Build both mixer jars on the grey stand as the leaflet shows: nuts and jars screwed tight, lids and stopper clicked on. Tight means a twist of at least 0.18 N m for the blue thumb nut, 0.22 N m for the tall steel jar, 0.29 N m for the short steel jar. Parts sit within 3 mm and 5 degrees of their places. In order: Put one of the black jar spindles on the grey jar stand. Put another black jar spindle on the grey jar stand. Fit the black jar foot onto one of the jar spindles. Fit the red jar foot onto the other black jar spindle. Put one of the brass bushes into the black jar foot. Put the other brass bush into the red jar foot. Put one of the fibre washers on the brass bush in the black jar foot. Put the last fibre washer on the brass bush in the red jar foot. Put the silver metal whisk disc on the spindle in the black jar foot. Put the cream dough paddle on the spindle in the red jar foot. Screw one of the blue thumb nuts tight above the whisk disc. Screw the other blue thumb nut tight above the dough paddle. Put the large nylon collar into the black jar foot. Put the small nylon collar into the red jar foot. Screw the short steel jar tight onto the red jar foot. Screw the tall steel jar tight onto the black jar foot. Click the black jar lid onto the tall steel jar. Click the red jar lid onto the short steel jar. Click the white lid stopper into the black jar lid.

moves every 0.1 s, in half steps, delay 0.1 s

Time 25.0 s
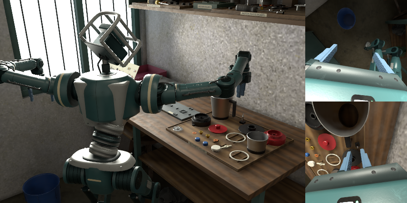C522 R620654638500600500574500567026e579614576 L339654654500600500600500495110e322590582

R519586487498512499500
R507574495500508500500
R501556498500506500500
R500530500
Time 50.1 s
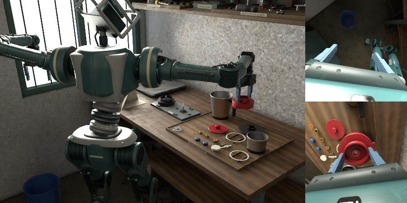C522 R609645617501600499585500553071e575591551 L339623654500600500600500495110e322559582

R419488568
R418488570
R420488571
R420488571
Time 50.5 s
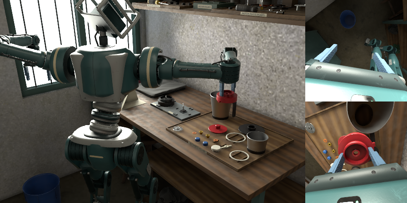C522 R592642633501600500585500553071e578589560 L339623654500600500600500495110e322559582

R421490569
R421494569
R422498571500498500500e504480574
R420504571e500476578
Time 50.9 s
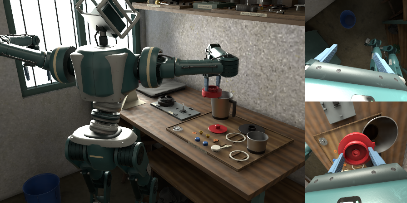C522 R577641646501600500585500553071e579587570 L339623654500600500600500495110e322559582

R420508571
R422516568
R425526568
R428538565
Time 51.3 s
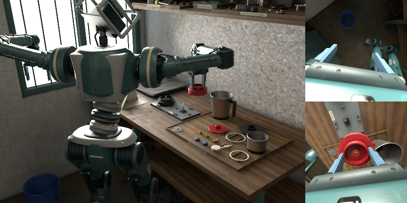C522 R558645664501600499584500554071e578583592 L339623654500600500600500495110e322559582

R431552560
R444568552
R455582541
R471592525e481528544
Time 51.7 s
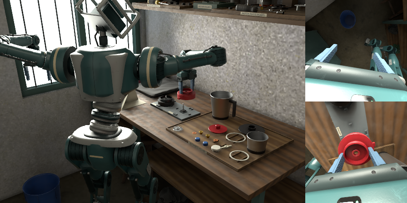C522 R545659675501600499584500554071e573586608 L339623654500600500600500495110e322559582

R487592513e484532531
R496578505e490528518
R500558500
R503530500
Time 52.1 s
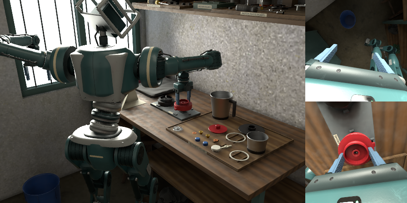C522 R543676677501600500584500554071e570592613 L339623654500600500600500495110e322559582

R503508500
hold
hold
R500500500500502500500
R500502500
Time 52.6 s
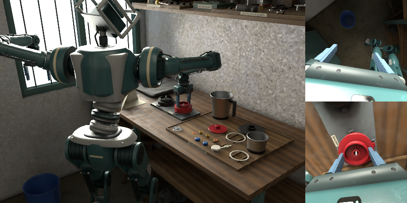C522 R543677677501600500585499553071e570593613 L339623654500600500600500495110e322559582

R500504500
R500506500
R500506500
R500504500
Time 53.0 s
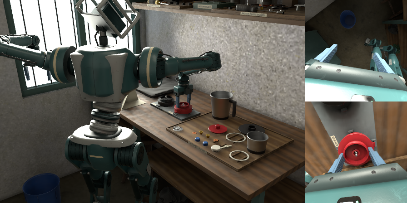C522 R543679677501600500585499553071e570593614 L339623654500600500600500495110e322559582

R500504500
R500506500
R500506500
R500506500
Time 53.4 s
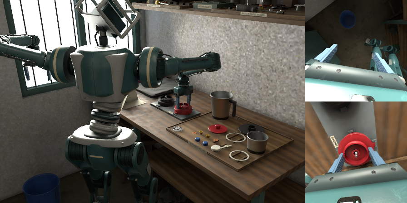C522 R543680677501600500585499553071e570594614 L339623654500600500600500495110e322559582

R500504500
R500504500
hold
hold
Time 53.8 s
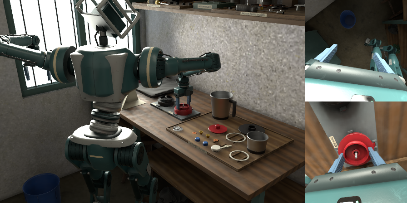C522 R543681677501600500585499553071e569594614 L339623654500600500600500495110e322559582

R500502500500502500511
hold
hold
hold
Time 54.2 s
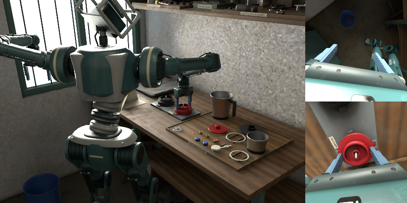C522 R543681677501600500585499552082e569595614 L339623654500600500600500495110e322559582

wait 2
R500486500
R501474496
R506466474500498500500
R513468451500498500460
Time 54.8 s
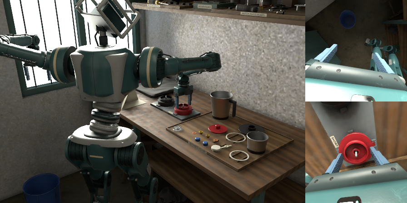C522 R543677676501600500585499553082e571592611 L339623654500600500600500495110e322559582

R519482427500498500460
R522496411500498500460
R523504404499498502466
R521506406499498502500
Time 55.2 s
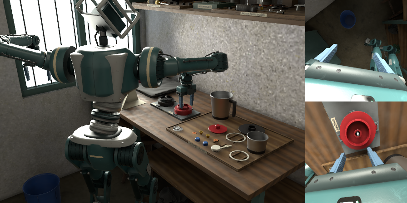C522 R547674659501600501584499554056e577591594 L339623654500600500600500495110e322559582

R523506404
R523506404498498499500
R523506404498496499500
R523506404
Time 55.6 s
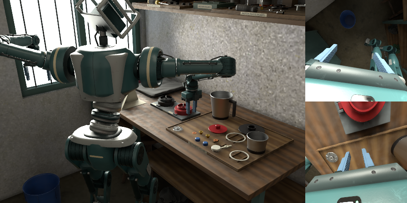C522 R552675639501600500583499555036e579591573 L339623654500600500600500495110e322559582

R524506406499498502500
R523506407
R520508410500498500500e470494405
R518514419e467498415
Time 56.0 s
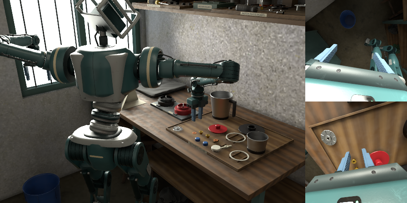C522 R557676618500600500582500557036e575590550 L339623654500600500600500495110e322559582

R513524443500498500500
R509530468
R504522485
hold
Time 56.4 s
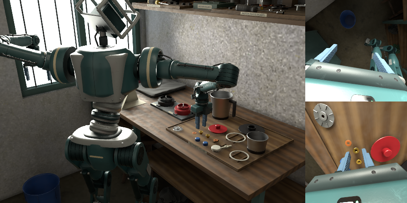C522 R560682607500600500581500558036e572589543 L339623654500600500600500495110e322559581

R500500500
hold
R500502500
R500510500
R500520500
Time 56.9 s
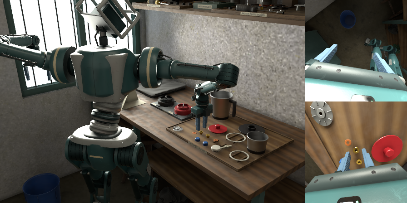C522 R560682607501600500582500558036e573589544 L339623654500600500600500495110e322559581

R500522500
R500518500
R500512500
hold
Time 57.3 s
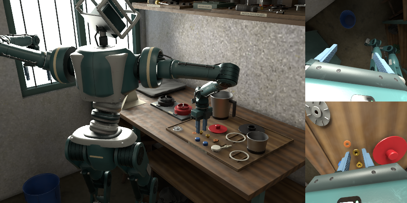C522 R560686607501600500582500558036e574589547 L339623654500600500600500495110e322559581

hold
R500500500500500500464
hold
hold
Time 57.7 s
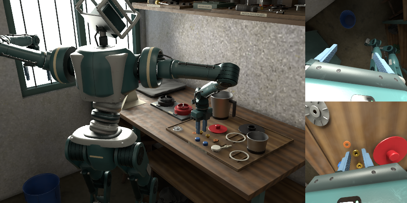C522 R560687607501600500582500558025e574589547 L339623654500600500600500495110e322559581

hold
hold
hold
R500488500
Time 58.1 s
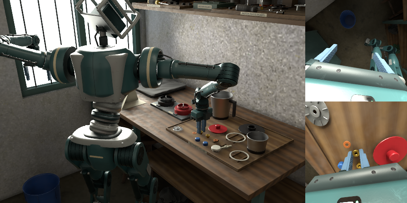C522 R560687607501600500582500558021e574589547 L339623654500600500600500495110e322559581

R499472504
R492458522
R482452543
R472462568
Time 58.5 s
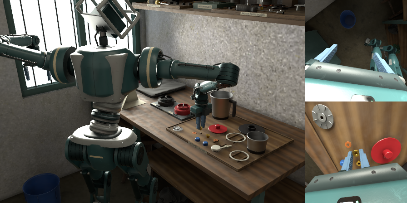C522 R558679612501600500582500558021e574589547 L339623654500600500600500495110e322559581

R467476587
R463484594
R462486596e520502613
R462484596e510494616
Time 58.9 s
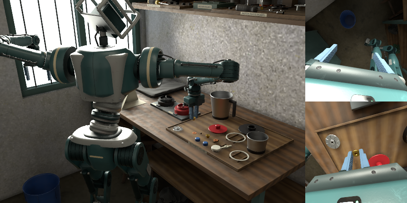C522 R550674631500600500582500558021e579591569 L339623654500600500600500495110e322559582

R463484597500500500500
R463488597
R462490596500502500500
R462492596
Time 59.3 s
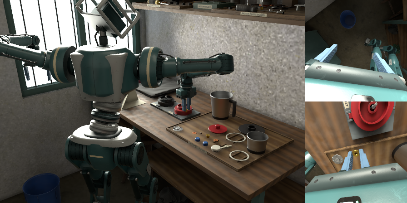C522 R542672653501600499582500557021e578590593 L339623654500600500600500495110e322559582

R462492596
R462494596
R462494596
R462496598e452502585
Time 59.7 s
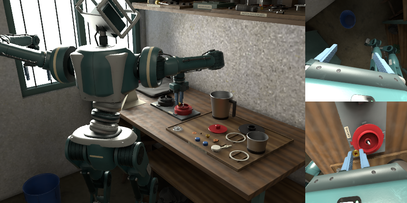C522 R534670674500600499582500557021e570591614 L339623654500600500600500495110e322559582

R462498598e444498586
R460498597e439506579
R462498596e435510571
R463498594503502500500
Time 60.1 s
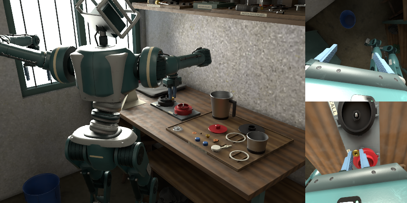C522 R525670695500600499582500557021e556592631 L339623654500600500600500495110e322559582

R465500588
R472500573
R482500553
R493500528
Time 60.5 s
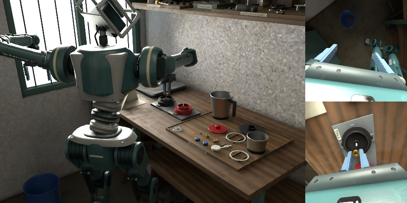C522 R519670710500600499583500556021e542595642 L339623654500600500600500495110e322559582

R498500509
hold
hold
R500502500
R500506500
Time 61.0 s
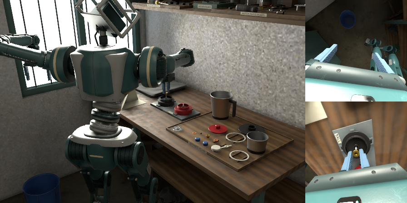C522 R519670712501600500583499556021e541595643 L339623654500600500600500495110e322559582

R500510500
R500510500
R500510500
R500510500
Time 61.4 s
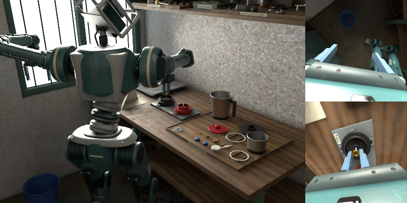C522 R519672712501600500583499556021e540596643 L339623654500600500600500495110e322559582

R500510500
R500510500
R500510500500508500500
R500510500500524500500
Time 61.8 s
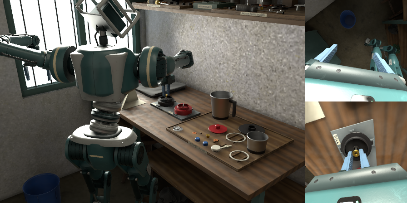C522 R519674712501600500584500554021e540597643 L339623654500600500600500495110e322559582

R500510500500534500500
R500508500500536500500
R500506500500538500500
R500504500500538500500
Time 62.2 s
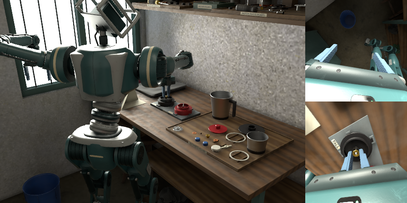C522 R519676712501600500595500530021e539598643 L339623654500600500600500495110e322559582

R502504501500536500500
R502504501500536500500
R500504500500536500500
R500504500500536500500
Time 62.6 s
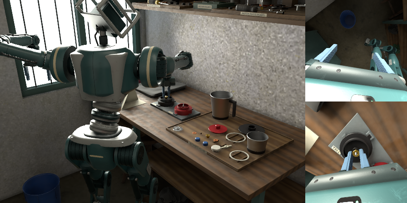C522 R519677712500600500600500503021e539599643 L339623654500600500600500495110e322559582

R500504500500536500500
R500504500500538500500
R500506500500538500500
R500508500500536500500
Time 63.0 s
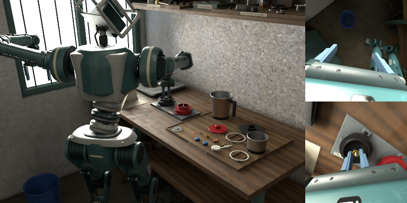C522 R519678712500600500598500478021e539599643 L339623654500600500600500495110e322559582

R500508500500528500500
R500506500
hold
R500500500500500500500
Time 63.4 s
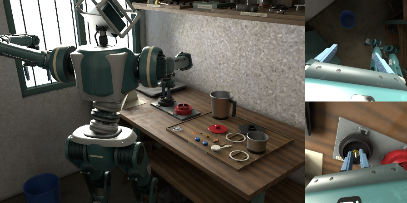C522 R519679712500600500593500463021e539600643 L339623654500600500600500495110e322559582

R500500500
hold
hold
R500500500500500500510
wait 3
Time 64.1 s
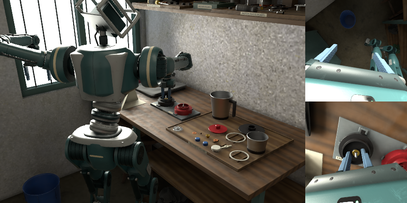C522 R519679712500600500593500463031e539600643 L339623654500600500600500495110e322559582

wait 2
R500488500
R501474496500500500505
R509458476500504500500
R521450453500510500500
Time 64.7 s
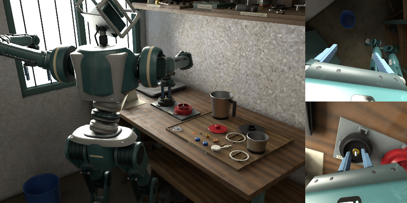C522 R519676711500600500593500463036e542597642 L339623654500600500600500495110e322559582

R532462428500512500500
R539480410498514499500
R542490400497514500500e577474426
R542494400499514502500
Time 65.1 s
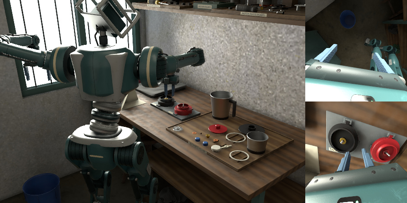C522 R526669695501600501589499454036e559590628 L339623654500600500600500495110e322559582

R542502400499514502500
R542506400497514500500
R542506400497512500500
R542508400500512500500
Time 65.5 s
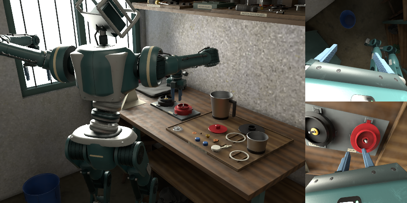C522 R535669673500600500584500445036e572589610 L339623654500600500600500495110e322559582

R542510400500514500500
R541510401497514500500
R541510401497514500500
R541512401500514500500
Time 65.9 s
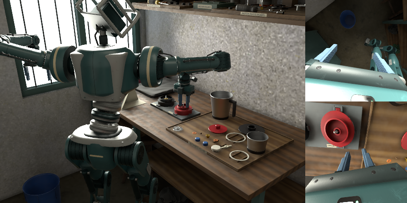C522 R544670652500600500578500437036e579589587 L339623654500600500600500495110e322559582

R541512401500514500500
R542512403498512499500
R541512404498512499500
R541512404499514502500e476504386
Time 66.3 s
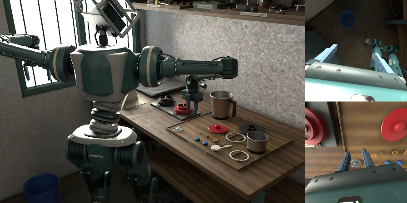C522 R553673630501600500571500430036e578590562 L339623654500600500600500495110e322559582

R541512404499514502500e465508382
R541512404500512500500
R539514407500512500500
R536520413498512499500
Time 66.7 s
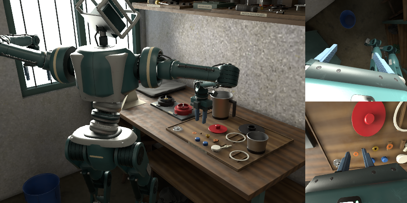C522 R562676609500600500564500423036e570590538 L339623654500600500600500495110e322559581

R529528438498510499500
R518534463500508500500
R507524482
hold
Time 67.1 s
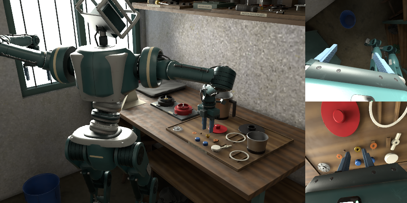C522 R567682597500600500558500419036e566589532 L339623654500600500600500495110e322559582

hold
hold
hold
hold
R500510500
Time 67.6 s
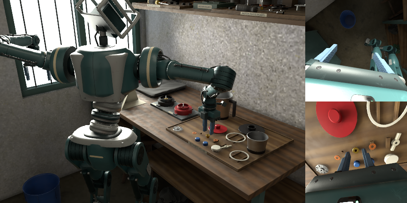C522 R567682596500600500558500419036e566589532 L339623654500600500600500495110e322559582

R500520500e505506512
R499522502e507508514
R499518502e507504511
R500512500e505500507
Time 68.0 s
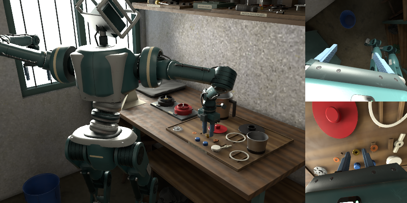C522 R567686597500600500558500419036e567590534 L339623654500600500600500495110e322559582

R500506500e502502504
hold
hold
R500500500500500500464
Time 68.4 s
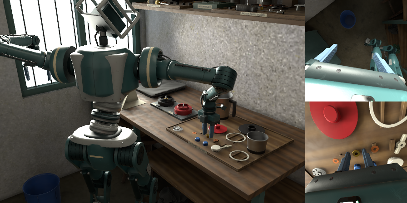C522 R567687597500600500558500419036e568590535 L339623654500600500600500495110e322559582

hold
hold
hold
hold
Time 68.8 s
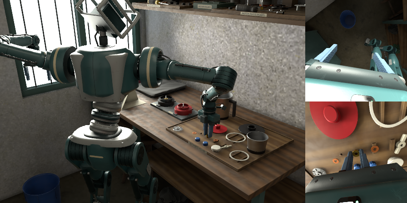C522 R567687597500600500558500419021e568590535 L339623654500600500600500495110e322559582

hold
R500488500
R499474502
R495460519500494500500
R488454539498486499500
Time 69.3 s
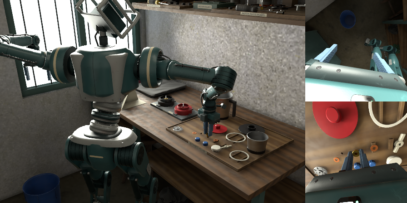C522 R567684597500600500558500419021e567589533 L339623654500600500600500495110e322559582

R480464567500482500500
R475482586500480500500
R473490595499480502500
R473490595500480500500
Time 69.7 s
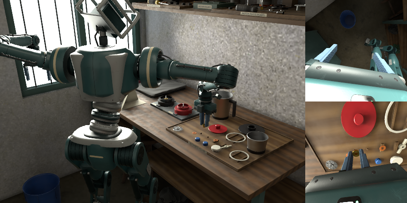C522 R562677613501600500569499428021e575590549 L339623654500600500600500495110e322559582

R471490593502480501500
R471490593502480501500
R471490593500480500500e515496607
R473490592500480500500e508490603
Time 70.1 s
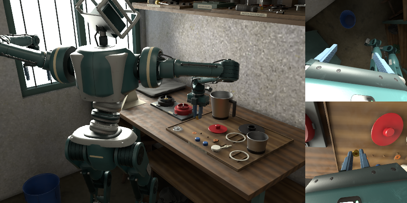C522 R556675633500600500579500439021e579590571 L339623654500600500600500495110e322559582

R474490593501480498500
R473490592501480498500
R471490593502480501500
R471490593502480501500
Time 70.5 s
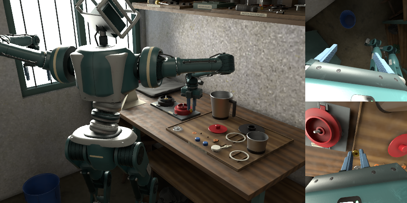C522 R550673654501600500588499452021e578589593 L339623654500600500600500495110e322559582

R474490590502482501500
R475490583500482500500e473494579
R480492567501486498500e474492562
R485494550503490500500
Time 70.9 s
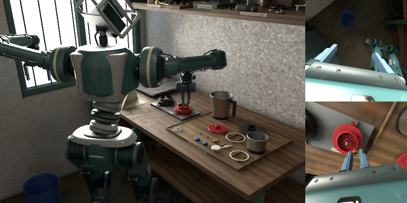C522 R544670672500600499593500464021e572588610 L339623654500600500600500495110e322559582

R492498525502494501500
R498500509
hold
hold
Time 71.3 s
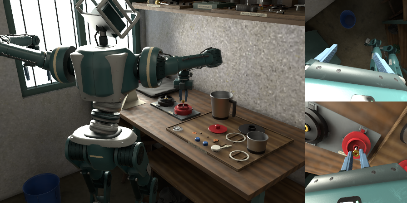C522 R543670677500600500595500468021e570588613 L339623654500600500600500495110e322559582

R501500498
R501504498
R501508498
R501510498
R500510500
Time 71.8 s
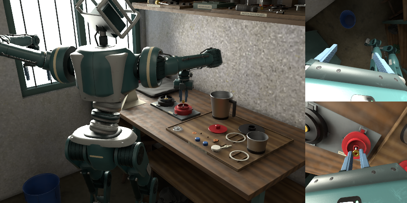C522 R543671677500600500595500468021e570589613 L339623654500600500600500495110e322559582

R500510500
R500510500
R500510500
R500510500500498500500
